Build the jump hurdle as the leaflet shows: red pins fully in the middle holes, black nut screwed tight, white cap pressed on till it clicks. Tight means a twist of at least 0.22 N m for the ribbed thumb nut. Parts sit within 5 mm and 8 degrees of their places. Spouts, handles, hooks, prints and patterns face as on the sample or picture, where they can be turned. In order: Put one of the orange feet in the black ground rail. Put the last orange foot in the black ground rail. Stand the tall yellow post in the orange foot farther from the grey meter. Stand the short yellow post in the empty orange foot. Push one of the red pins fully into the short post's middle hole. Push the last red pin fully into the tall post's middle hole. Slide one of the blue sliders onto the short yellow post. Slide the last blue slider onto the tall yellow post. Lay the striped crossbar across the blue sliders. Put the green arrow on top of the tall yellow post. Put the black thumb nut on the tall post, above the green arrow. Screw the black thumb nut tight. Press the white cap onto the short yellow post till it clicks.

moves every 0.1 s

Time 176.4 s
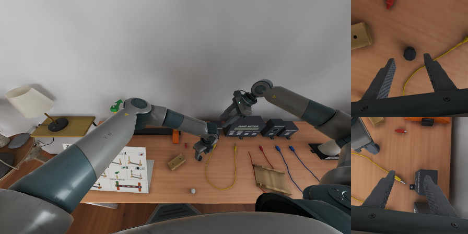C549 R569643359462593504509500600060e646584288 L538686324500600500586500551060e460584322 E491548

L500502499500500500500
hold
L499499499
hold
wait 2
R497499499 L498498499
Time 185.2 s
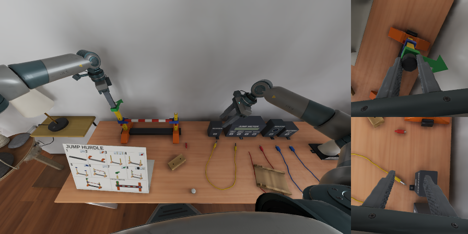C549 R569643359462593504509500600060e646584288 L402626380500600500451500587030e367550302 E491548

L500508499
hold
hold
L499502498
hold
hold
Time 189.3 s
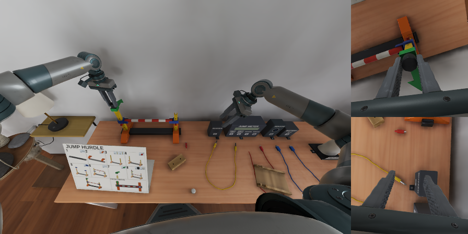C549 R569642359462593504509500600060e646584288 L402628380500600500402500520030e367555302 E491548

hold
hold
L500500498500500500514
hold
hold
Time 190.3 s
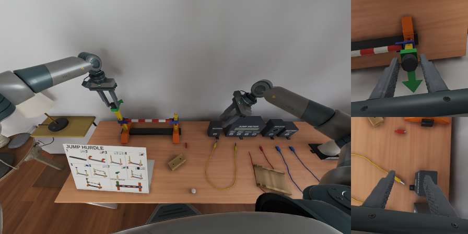C549 R569643359462593504509500600060e646584288 L402628380500600500400500490044e367555302 E491548

L500499498500433500500
L500499498500431500500
L500499499500430501500
L500499499500430501500
L500499499501430500500e503497502
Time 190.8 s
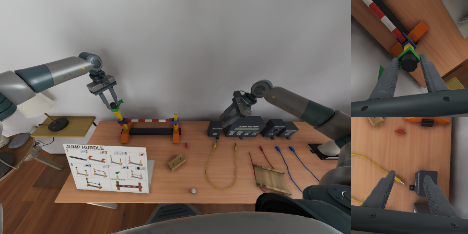C549 R569643359462593504509500600060e646584288 L403628380499600499454499411044e368555302 E491548

L500499499501430500500
L499499499501430500500
L499499499500430500500
L500499499500431500500
L500499499500431500500
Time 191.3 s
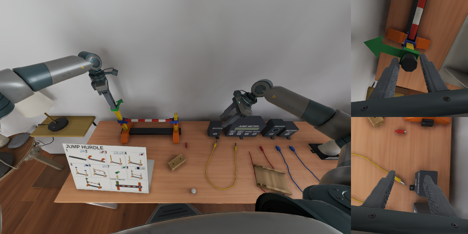C549 R569642359462593504509500600060e647584288 L403627380500600499550499413044e368553302 E491548

L500499499500430500500
L499499499501430500500
L499499499501430500500
L499500499500430501500e503498502
L499500499500430500500
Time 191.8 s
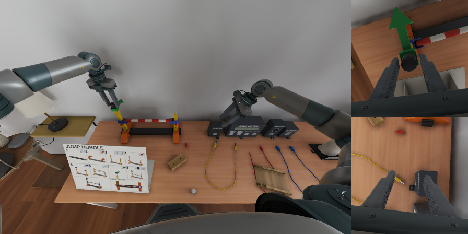C549 R569643359462593504509500600060e647584288 L403628380500600499600500496044e367554302 E491548

L499499499500430500500
L499499499500430500500
L499499499500430500500
L499499498500430501500e503497502
L499499498500430501500
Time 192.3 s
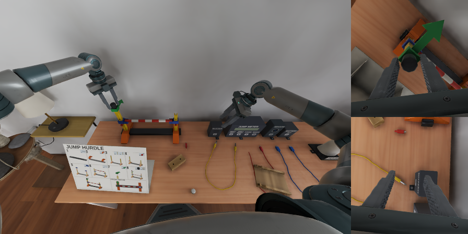C549 R569643359462593504509500600060e646584288 L402629380500600500557500582044e367553302 E491548

L499499498500430501500
R500498499 L500499498500430500500
L500499498501430500500
L499499498501430500500
L499499498500434500500e502497501
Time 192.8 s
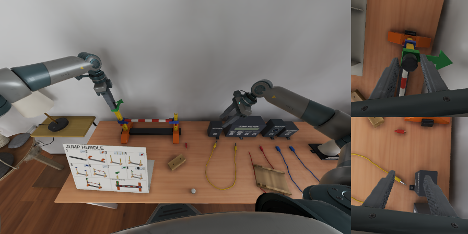C549 R570643359462593504509500600060e647584288 L402628380500600500461500592044e367552302 E491548

L499499499500453500500
L500499499500474500500
hold
L500499499500497500460
L499499498500500500460
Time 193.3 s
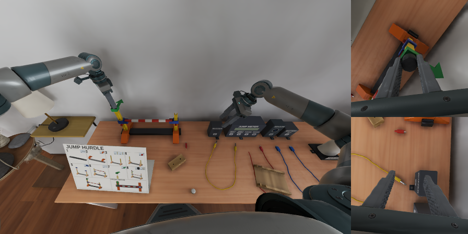C549 R570643359462593504509500600060e646584288 L402628380500600500434500575031e367551302 E491548

L499499498500500500469
hold
L499499499500504500500
L499499499500522500500
L500499499500544500500
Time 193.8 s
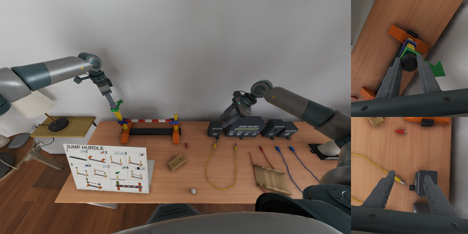C549 R569643359462593504509500600060e646584288 L402628380500600500439500580031e367551302 E491548

L500499499500560500500
L500499499500567500500
L500499499500569500500
L500499499500570500500
L500499499500570500500
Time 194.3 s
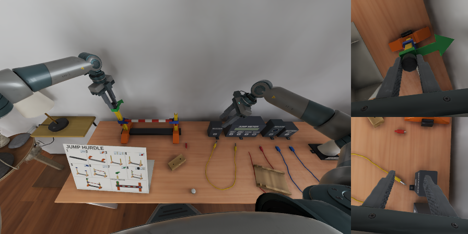C549 R570643359462593504509500600060e647584288 L402629380500600500526500596031e367553302 E491548

L500499498500570500500
L499499498500570499500
L499499498500570499500e503500503
L500499498499570500500
L500499499499570500500
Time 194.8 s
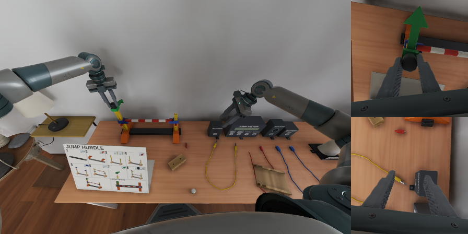C549 R570643359462593504509500600060e647584288 L403628380500600500598500519031e367553302 E491548

L500499498499570500500
L500499498499570500500
L500499498500570500500
L500499498499570500500
L499499498499570500500
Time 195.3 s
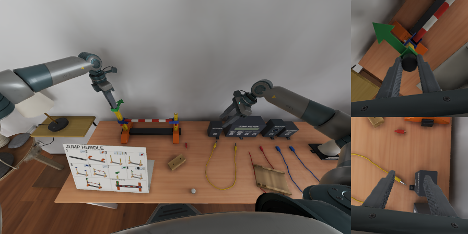C549 R570643359462593504509500600060e647584288 L403628380500600500569500428031e367554302 E491548

L499499498499570500500
L499499498499570500500
L499499498499570500500e503501502
L499499498500570500500
L499499498500570500500
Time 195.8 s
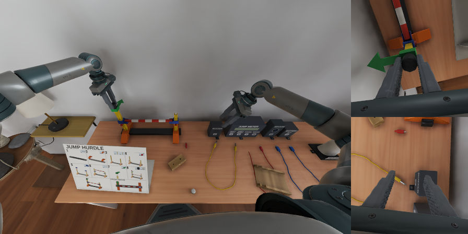C549 R570643359462593504509500600060e646584288 L403629380500600500476500403031e367555302 E491548

L499499498500570500500
L499499498499570500500
L499499498499570500500
L499499498500570500500
L499499498500570500500e502499503
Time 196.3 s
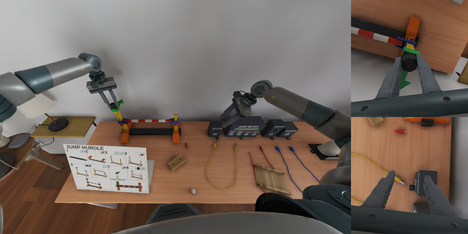C549 R570643359462593504509500600060e646584288 L402629380500600500405500469031e367556302 E491548

L499499498500567500500
L499499498500548500500
L500499499500527500500
hold
L500499499
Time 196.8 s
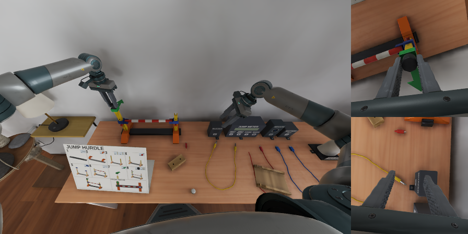C549 R570643359462593504509500600060e646584288 L402629380500600500402500521031e367555302 E491548

hold
hold
L499499498500500500514
hold
hold
hold
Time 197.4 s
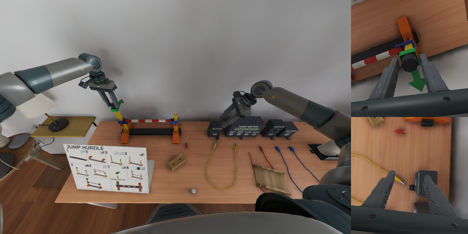C549 R570643359462593504509500600060e646584288 L402629380500600500402500521045e367555302 E491548

L500499499500487500500
L500499499500466500500
L500499499500447500500
L500499498500436500500
L500499498500432500500
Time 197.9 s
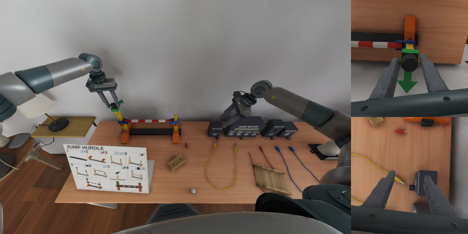C549 R570643359462593504509500600060e646584288 L402629380500600500404500473045e367556302 E491548

Re499502502 L500499498500430500500e503498503
L500499499500430500500
L499499499500430500500
L500499499500430500500
L500499499500430500500
